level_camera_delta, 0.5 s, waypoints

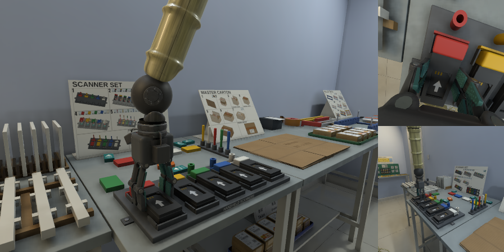R -77 256 474, 0 100 0, 80 0 60, 57. Base. Camera 297, 0 19 98, 100 -2 0

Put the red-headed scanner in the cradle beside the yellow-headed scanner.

R500505500500500500490 B500500500
